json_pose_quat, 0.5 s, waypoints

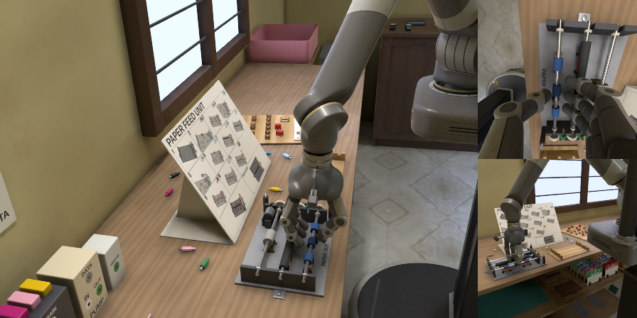R 336 458 63, 4 1 -100, 99 11 4, 22, tips 0 -23 176, 30 22 178, 0 22 178, -30 21 178. Base. Camera 146 1275 686, 35 -81 -46, -93 -37 -6
{"arm": {"position": [0.336, 0.458, 0.063], "rotation": [0.013, 0.665, 0.746, 0.016], "gripper": 0.022, "thumb": [0.000, -0.023, 0.176], "index": [0.030, 0.022, 0.178], "middle": [0.000, 0.022, 0.178], "ring": [-0.030, 0.021, 0.178]}, "base": [0.000, 0.000, 0.000]}

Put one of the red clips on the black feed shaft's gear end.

{"arm": {"position": [0.335, 0.458, 0.110], "rotation": [0.013, 0.663, 0.748, 0.014], "gripper": 0.021, "thumb": [0.000, -0.024, 0.176], "index": [0.030, 0.021, 0.178]}}
